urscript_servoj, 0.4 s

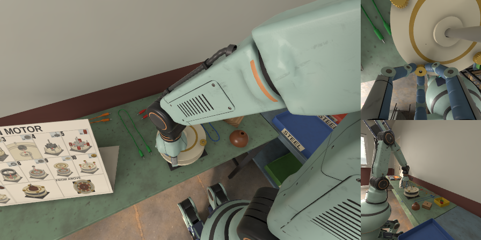R joints -24 -7 137 -7 39 163, 250 113 104, 0 0 -100, -70 -71 0, 20, tips 0 -19 146, 16 9 147, -15 8 146. Torso joints 163. Base. Head -25 55. Camera 46 179 623, 52 -24 -82, -42 -91 0
servoj([-0.4105, -0.1142, 2.3957, -0.1169, 0.6836, 2.8411])
rq_move(218)
set_thumb([0.000, -0.019, 0.146])
set_index([0.016, 0.009, 0.147])
set_middle([-0.015, 0.008, 0.146])
set_torso([0.163])
set_base([0.000, 0.000, 0.0000])
set_head([-0.4366, 0.9590])

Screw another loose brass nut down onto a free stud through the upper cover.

servoj([-0.4132, -0.1121, 2.3923, -0.1202, 0.6877, 1.9199])
rq_move(201)
set_thumb([0.000, -0.024, 0.146])
set_index([0.019, 0.011, 0.147])
set_middle([-0.020, 0.011, 0.147])
set_head([-0.4393, 0.9576])
